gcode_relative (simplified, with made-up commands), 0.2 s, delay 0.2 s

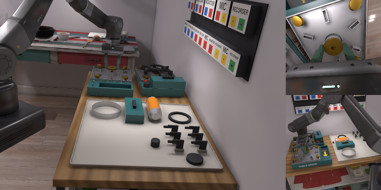R 677 -102 99, 0 0 -100, -36 93 0, 53. Base. Camera -517 -817 532, 85 37 -39, 43 -90 10

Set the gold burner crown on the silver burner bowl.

G91 G1 X-0.5 Y0.2 Z-4.5 A0.0 B0.0 C0.0 S42.9
